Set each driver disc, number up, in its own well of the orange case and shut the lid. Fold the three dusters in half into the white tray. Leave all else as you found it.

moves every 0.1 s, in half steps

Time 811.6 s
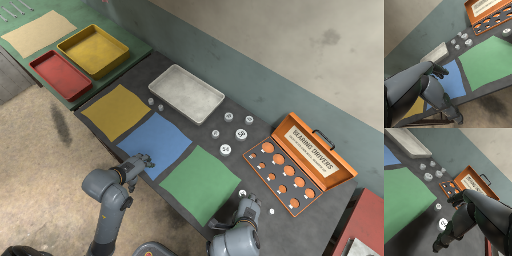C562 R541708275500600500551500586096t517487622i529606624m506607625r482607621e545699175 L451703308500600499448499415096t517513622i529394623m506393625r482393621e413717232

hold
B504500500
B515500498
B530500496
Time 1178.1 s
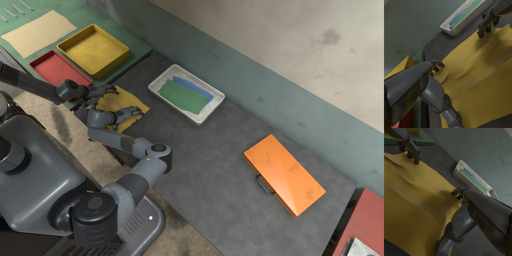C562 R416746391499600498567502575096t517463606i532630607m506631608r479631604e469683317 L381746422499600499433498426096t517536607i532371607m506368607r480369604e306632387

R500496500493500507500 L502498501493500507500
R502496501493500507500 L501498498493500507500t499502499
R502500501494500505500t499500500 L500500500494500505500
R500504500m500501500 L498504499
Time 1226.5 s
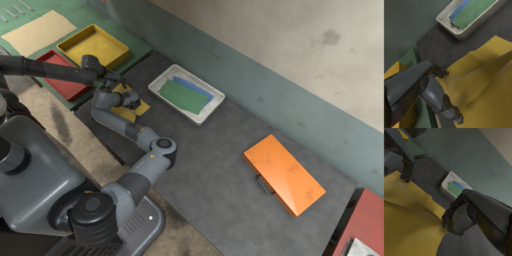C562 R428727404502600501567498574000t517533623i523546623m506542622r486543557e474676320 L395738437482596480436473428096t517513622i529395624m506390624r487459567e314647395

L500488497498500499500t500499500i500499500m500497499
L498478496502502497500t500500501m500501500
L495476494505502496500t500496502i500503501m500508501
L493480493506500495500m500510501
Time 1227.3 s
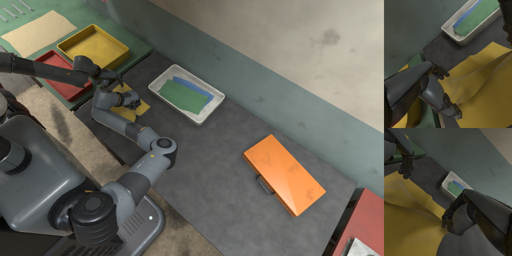C562 R428727404502600501567498574000t517533623i523546623m506542622r486543557e474676320 L394732435489599488434483427088t517505624i528402625m506398625r487459567e310637392

L492492487509500491500i500505500m500506500
L491492489509500491500t499497500m500505500
L493494490509500491500t499495500i499506500m500507500
L493496490509498491500t500491500m500510500
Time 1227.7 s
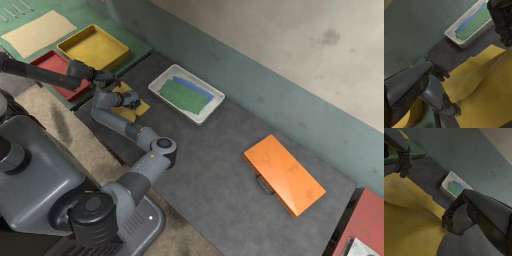C562 R428727404502600501567498574000t517533623i523546623m506542622r486543557e474676320 L392730433495600495433493426076t517499624i528408625m506407625r487459567e308630389

L493496490509500491500t500491500i499507500m500506500
L493498490509500491500t500491500i499509500m500505500
L493498490507500493500t500493500i499506500m500505500
L493500490507500493500t500499500i500504500m500505500
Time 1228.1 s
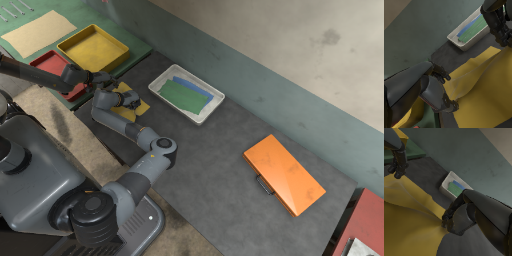C562 R428727404502600501567498574000t517533623i523546623m506542622r486543557e474676320 L391730431501600501433502426057t517489624i527417625m506415625r487459567e308626387

L493502490509500491500t500499500i500504500m500505500
L493506490507500490500t500499500i500504500m500505500
L494508491507500490500i500505500m500505500
L493508493509500491500t500497500
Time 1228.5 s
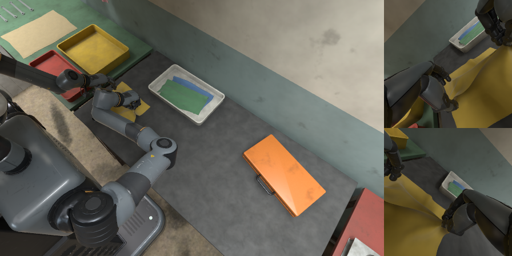C562 R428727404502600501567498574000t517533623i523546623m506542622r486543557e474676320 L390730429508599508434511426050t517488624i526421625m506421625r487459567e309624387

L493510493509500491500i500503500m500503500
L495510494509500491500t500496500
L497510493507500493500t500496500i500502500m500502500
L497514493507500493500t500498499
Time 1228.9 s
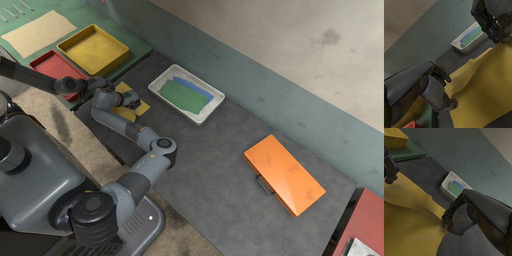C562 R428727404502600501567498574000t517533623i523546623m506542622r486543557e474676320 L389733428514598514434520427044t517484624i526424625m506424625r487459567e308626387

L498516496507500493500t500490498i500506499m500506499r500500498
L500522500t500497500i500502500m500501500r500501500
L503526502t500499500i500499500
L505524504i500497500r500500501
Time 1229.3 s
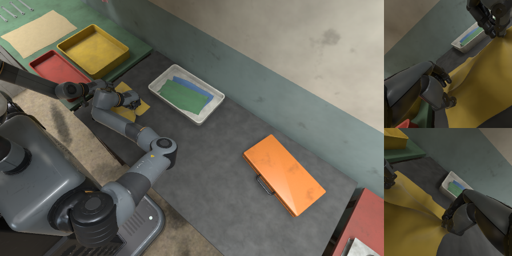C562 R428727404502600501567498574000t517533623i523546623m506542622r486543557e474676320 L389737428517597518435524428036t517479624i526427625m506426625r487460567e306633387

L503520502t500502500
L502512501m500499500
L502506501
L502502501
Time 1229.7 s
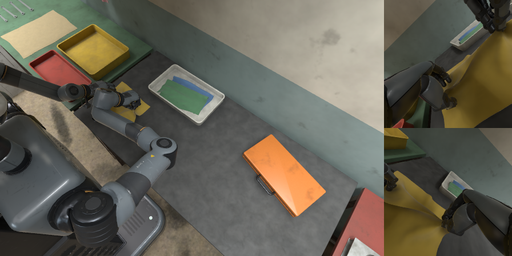C562 R428727404502600501567498574000t517533623i523546623m506542622r486543557e474676320 L389740428516597518435524428040t517481624i526425624m506425625r487460567e305637387

hold
L500502500
hold
Lt500497500i500502500m500503500
L502500501t500494499m500503499
L502500504t501482497i499508499m500508498r500500497
L504500505t503471492i499514497m500513496
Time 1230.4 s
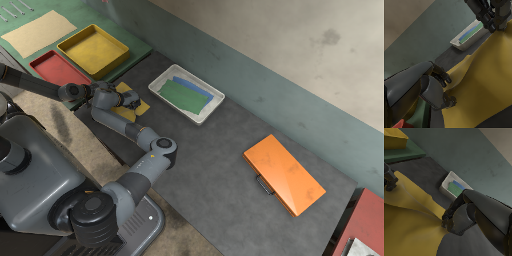C562 R428727404502600501567498574000t517533623i523546623m506542622r486543557e474676320 L389740429516597517435524428031t517475623i526427624m506428624r487459566e305637387

L505500504t503471490i499515496m500514495r500500497
L505500504t502478492i499513497m500513496r500500497
L503500502i499509498m500509498r500500497
L503500502i499510498m500507499r500500497
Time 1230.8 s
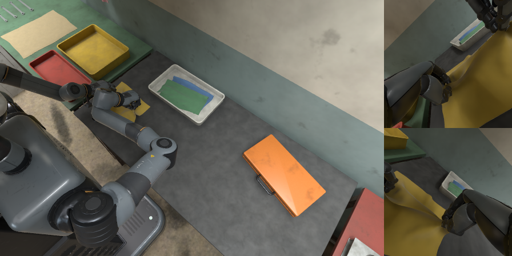C562 R428727404502600501567498574000t517533623i523546623m506542622r486543557e474676320 L390741430517597517435524428000t519453617i525438622m506442620r487459562e305638387

L502502504t501489495i499511497m500508498r500500497
Lt501488495i499512497m500508498
L502500501t501486494i499513496m500509497r500499497
Li499514496
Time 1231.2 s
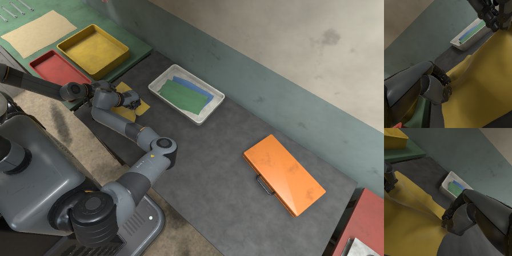C562 R428727404502600501567498574000t517533623i523546623m506542622r486543557e474676320 L391741430516597517435524428000t519453618i525439624m506444622r487459559e305639387

Lt501485493i499515495m500510496r500499498
Lt501484493r500499498
Li499516494
Lt502483492m500510495r500499499
Lt502483492m500511495
Li499517494
Lt501482491
hold
Li499518493m500511494
Lt502481490
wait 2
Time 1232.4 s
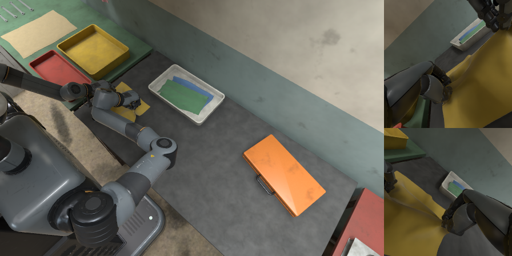C562 R428727404502600501567498574000t517533623i523546623m506542622r486543557e474676320 L391741430517597518435524428000t519453619i525440625m506446623r486457556e305639387

R500500500502500501500 L500490500499500502500
R501498498 L499480502496500505500
R502496497 L502474501495500506500
R501494498 L502472501494500505500
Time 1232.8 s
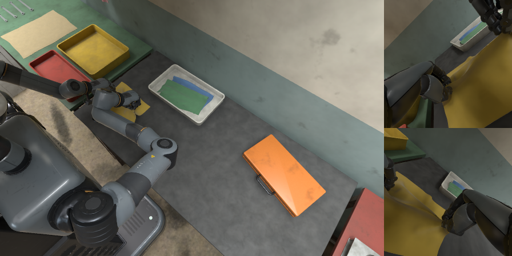C562 R428727404501600502567498574000t517533623i523546623m506542622r486543557e474676319 L391737430514598515435521427000t519453619i525440625m506446623r486457556e306635387

R500494500501500498500 L500472503495500504500
R498492499 L502470504495500504500
R500492497 L503468502496502505500
R502490497503500500500 L502468501496500505500
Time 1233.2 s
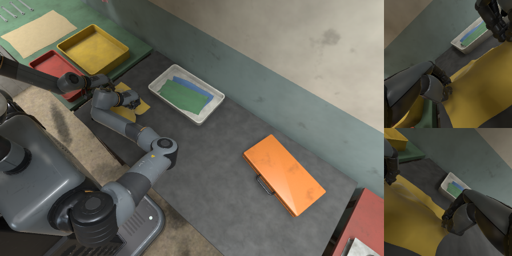C562 R428726403502600502567497574000t517533623i523546623m506542622r486543557e475676319 L391731431511599512434516427000t519453619i525440625m506446623r486457556e308627387

R504486498 L503466500495500504500
R504482498501500498500 L504464501495500504500
R504478498501500498500 L504466501498500503500
R504476498501500498500 L504466501498500503500
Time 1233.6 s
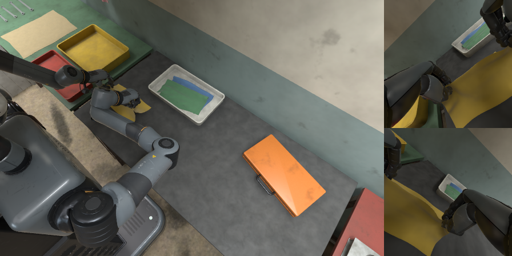C562 R429722403503600504567495574000t517533623i523546623m506542622r486543557e476675319 L392724431508599509433512426000t519453619i525440625m506446623r486457556e311618386

R506474499502500497500 L508464499498500503500
R508472499 L508466499498500503500
R510472497 L510470497
R511472495501500498500 L511470498
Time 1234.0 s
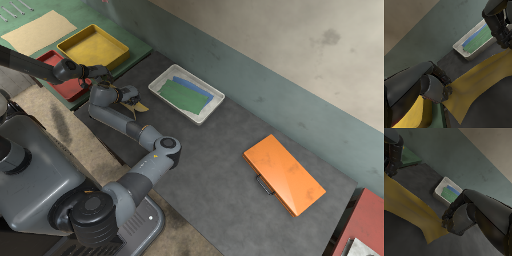C562 R430716403504600505567494574000t517533623i523546623m506542622r486543557e477674319 L393716431506600507433509426000t519453619i525440625m506446623r486457556e314610384

R516474495e518486496 L518472496
R522474494501500498500e523486492 L525472493
R531476491e525490486 L530474489
R538476488e528492481 L535474489
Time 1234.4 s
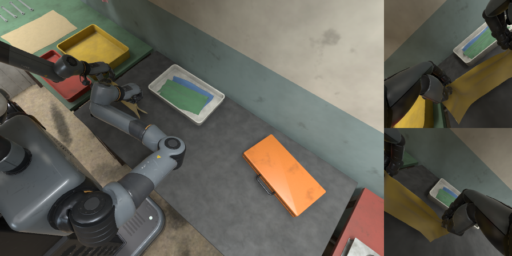C562 R435710401505600506567492574000t517533623i523546623m506542622r486543557e482671317 L398710430506600507433509426000t519453619i525440625m506446623r486457556e317605383

R539478486e530492479 L538478488
R539482486501500498500e531494478 L541484485
R541488488e529496477 L541488485
R541494488e528496476 L539492486
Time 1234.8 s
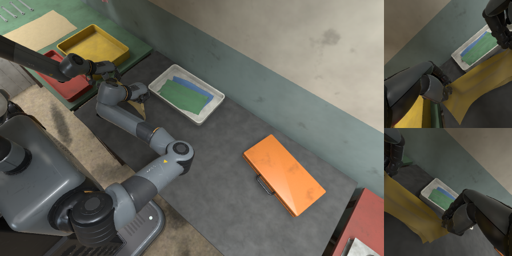C562 R444706398506600507566491574000t517533623i523546623m506542622r486543557e488670312 L407706427506600507433509426000t519453619i525440625m506446623r486457556e323602384

R539496486 L541494485
R541496485 L541496485
R541496485 L542498483
R542498486 L542498483
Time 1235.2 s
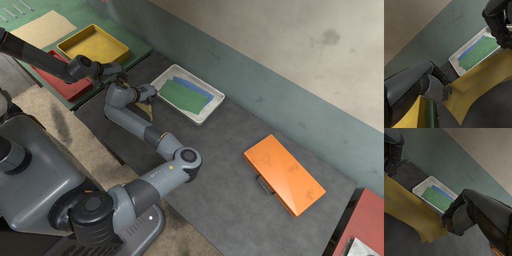C562 R453705395506600507566491574000t517533623i523546623m506542622r486543557e494669306 L416706424506600507433509426000t519453619i525440625m506446623r486457556e330601387

R542500483 L542498483e531498512
R542500483 L542496483e527504514
R541498485 L541498485e525506513
R539498486499500502500 L539498486e526506512
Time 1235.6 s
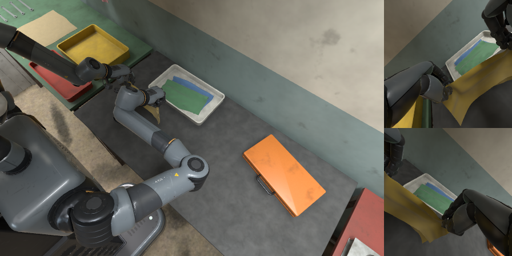C562 R462705392506600507566491574000t517533623i523546623m506542622r486543557e499669299 L425705420506600507433509426000t519453619i525440625m506446623r486457556e338601390

R538500488 L538498485e523508512
R539500491 L537498487e523508512
R536500491 L534500490e523510512
R533500492 L533500492498502499500e519510511
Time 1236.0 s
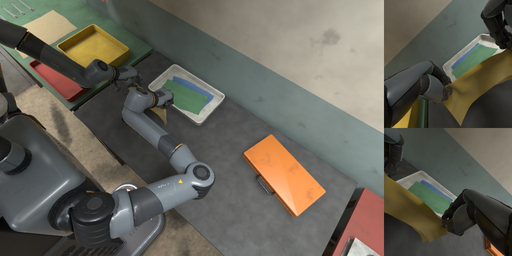C562 R471705389505600507566491574000t517533623i523546623m506542622r486543557e503668293 L433705418506600507433509426000t519453619i525440625m506446623r486457556e343602392

R531500495 L532500493e520510510
R531502495 L531500495500500500500e524506508
R530502497 L528502496e525506506
R527502497 L527502497e523506506
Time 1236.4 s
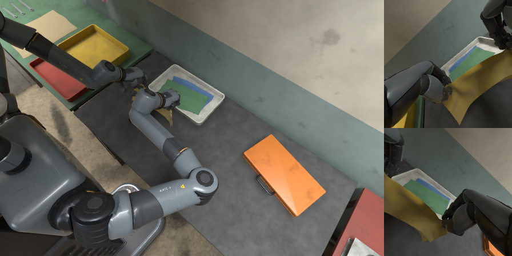C562 R477706388505600507566491574000t517533623i523546623m506542622r486543557e505667289 L440705416506600506433509426000t519453619i525440625m506446623r486457556e349604394

R525502496 L525502496e520508507
R524502498 L524500498e514512508
R520502500 L521500498e509516509
R517502500 L517502500e506516509
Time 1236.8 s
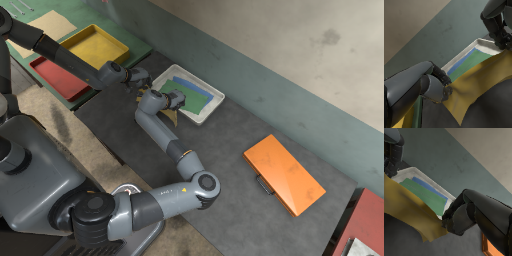C562 R482706388505600507566491574000t517533623i523546623m506542622r486543557e506666286 L445706416506600506433509426000t519453619i525440625m506446623r486457556e352606396

R510502500 L510502500e503510507
L503500500
hold
hold
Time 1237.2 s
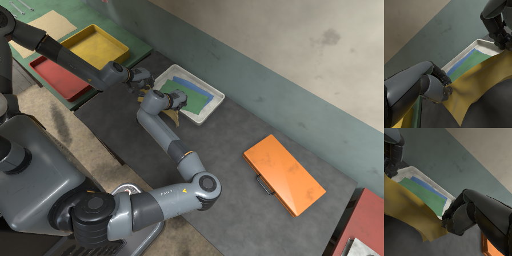C562 R484706388505600507566491574000t517533623i523546623m506542622r486543557e506666285 L446706416506600507433509426000t519453619i525440625m506446623r486457556e353608396

hold
hold
hold
hold
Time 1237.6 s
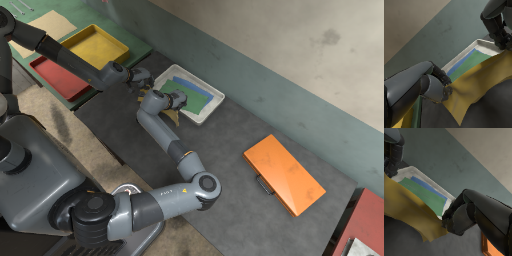C562 R484706388506600507566491574000t517533623i523546623m506542622r486543557e506666286 L446706416506600507433509426000t519453619i525440625m506446623r486457556e353608396

hold
hold
hold
hold
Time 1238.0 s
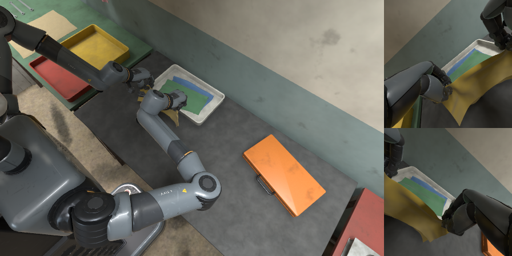C562 R484706388506600507566491574000t517533623i523546623m506542622r486543557e506666286 L446706416506600507433509426000t519453619i525440625m506446623r486457556e353608396

hold
hold
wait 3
Le490516507
L501500498e482526512
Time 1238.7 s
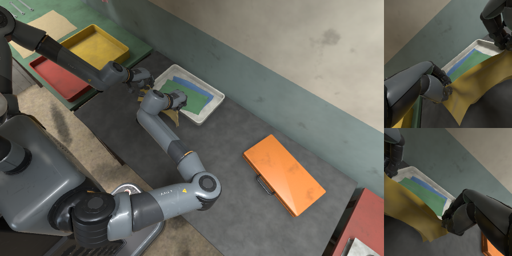C562 R484706388505600507566491574000t517533623i523546623m506542622r486543557e506666286 L447706416506600507433509426000t519453619i525440625m506446623r486457556e352609397

L500500500e486520509
hold
R501500498
R501500498
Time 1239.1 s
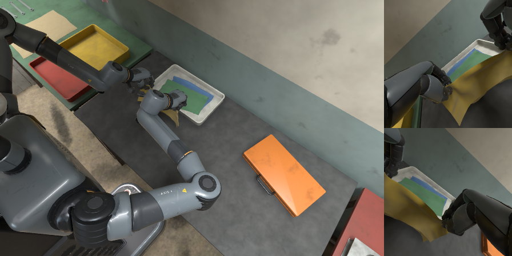C562 R484706388506600507566491574000t517533623i523546623m506542622r486543557e506666285 L446706416506600507433509426000t519453619i525440625m506446623r486457556e350612398

hold
hold
hold
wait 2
R489500505 L489498505
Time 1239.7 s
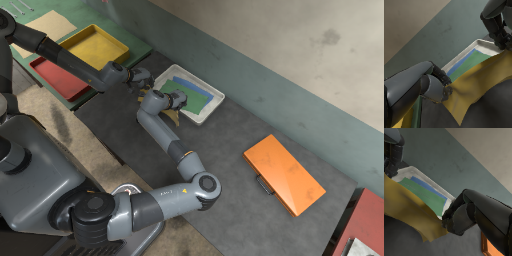C562 R484706388506600507567491574000t517533623i523546623m506542622r486543557e506666285 L446706416506600507433509426000t519453619i525440625m506446623r486457556e350612398

R480498510500502500500 L480498510e484494495
R472498514 L472500514e481488492
R469498515 L469500515e480486490
R467498515 L467498518e477486491
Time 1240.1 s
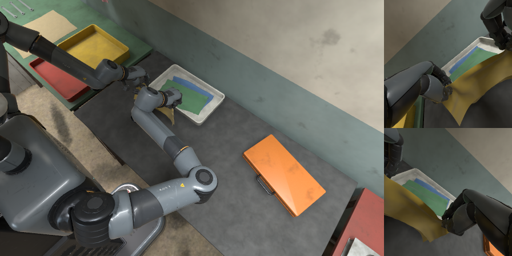C562 R477706391505600506567492574000t517533623i523546623m506542622r486543557e504667290 L440706419506600507433509426000t519453619i525440625m506446623r486457556e346610397

R465496517 L464498519e470494493
R463498517m500491494 L463498517
R459498520 L460500518
R456498520 L458498521e457504491
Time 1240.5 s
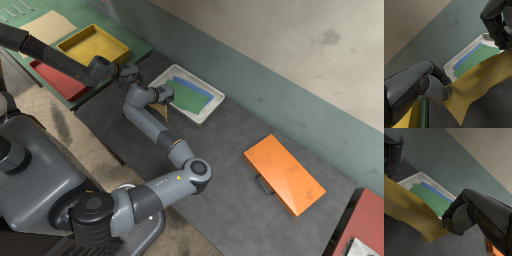C562 R469706395505600506567492574000t517533623i523546623m506542622r486543557e500668297 L432706423506600507433509426000t519453619i525440625m506446623r486457556e338610395

R455498517 L456498520e459500488
R455498517e480496535 L454498519e458504487
R455496517501500498500 L454498519
R454496516 L454498519
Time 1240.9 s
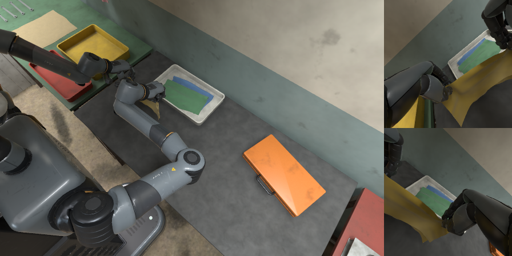C562 R459705399506600507567491574000t517533623i523546623m506542622r486543557e496668305 L422705428506600507433509426000t519453619i525440625m506446623r486457556e328611393

R453498518 L454500516
R454498516 L455500514
R455498514 L457498516
R457498511 L458498514
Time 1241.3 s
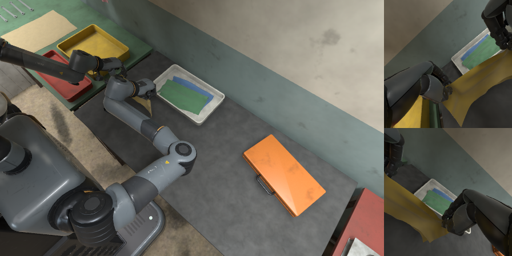C562 R449705403506600506567491574000t517533623i523546623m506542622r486543557e489668312 L412705431506600506433509426000t519453619i525440625m506446623r486457556e316618389

R457498511e476494527 L457500511
R459498510 L460500511
R463498510 L463498510
R467498508 L466498510e466534475
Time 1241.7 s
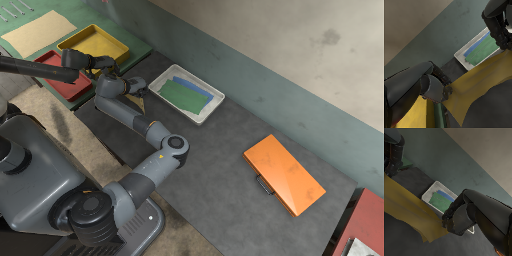C562 R441705405506600506567491574000t517533623i523546623m506542622r486543557e484668318 L403705433506600506433509426000t519453619i525440625m506446623r486457556e304629384

R468500507 L468500507
R472500504 L474500506
R478498504 L479498505
L488500503
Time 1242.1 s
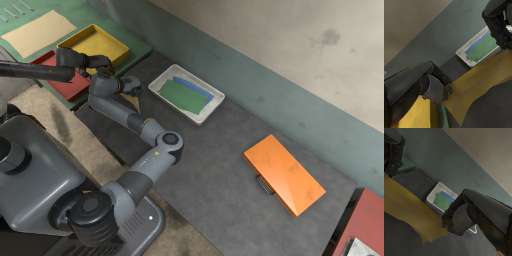C562 R435704406506600506567491574000t517533623i523546623m506542622r486543557e479668321 L398705435506600506433509426000t519453619i525440625m506446623r486457556e299634379

R497500500
L500500500
hold
hold
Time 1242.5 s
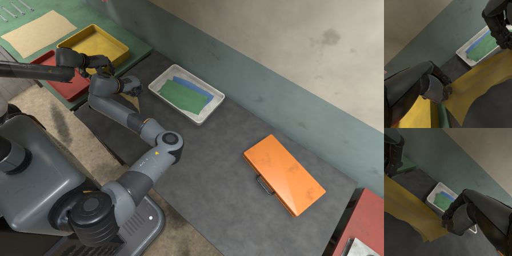C562 R435705406506600506567491574000t517533623i523546623m506542622r486543557e479668321 L398705435506600506433508426000t519453619i525440625m506446623r486457556e298635379

hold
L500498500
L500498500e491524496
Le487544493
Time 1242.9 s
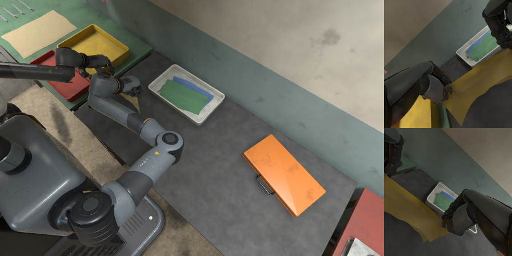C562 R435704406506600506567491574000t517533623i523546623m506542622r486543557e479668321 L398705435506600506433509426000t519453619i525440625m506446623r486457556e298637379

L500500500501500498500e489552492
Re500502500 Le493560490
Le494568488
Le499554492
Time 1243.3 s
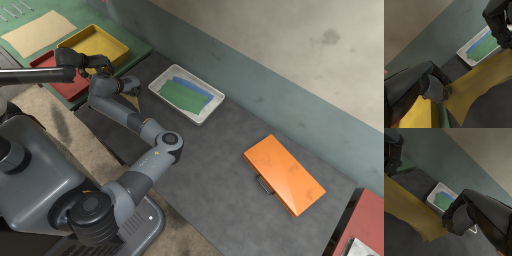C562 R435705406506600506567491574000t517533623i523546623m506542622r486543557e479668321 L398705435507600507433509426000t519453619i525440625m506446623r486457556e296650376

hold
hold
L500498500
hold
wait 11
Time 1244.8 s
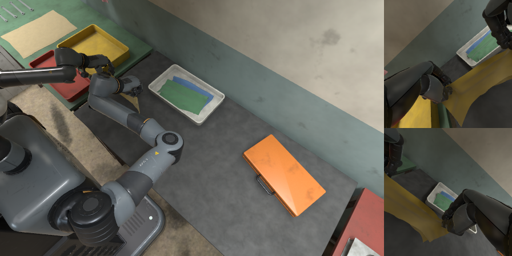C562 R435705406506600506567491574000t517533623i523546623m506542622r486543557e479668321 L398705435506600507433509426000t519453619i525440625m506446623r486457556e296653376

R506500495500498500500 L507500493
R514500488 L514500488
R519500487 L518498486
R521500485 L521498485
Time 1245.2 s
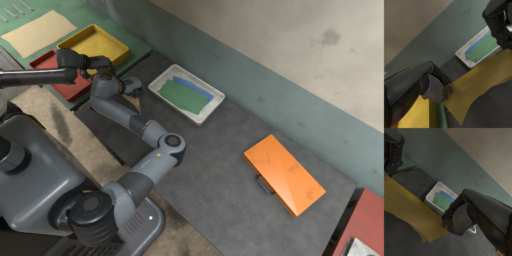C562 R437705405506600507566491574000t517533623i523546623m506542622r486543557e482668319 L400705433506600507433509426000t519453619i525440625m506446623r486457556e297653377

R521500485 L521500485
R521500485 L521502485
R522500486 L523500485
R523500485e522496484 L525500483
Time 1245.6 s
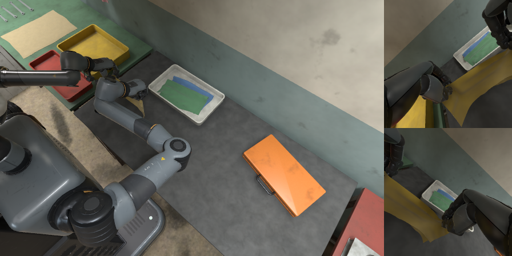C562 R442705401506600507566491574000t517533623i523546623m506542622r486543557e486669315 L405705430506600507433509426000t519453619i525440625m506446623r486457556e299652380

R526500484 L523500485
R526500484 L525500486
R528502486 L526500484
R528502486 L528500486
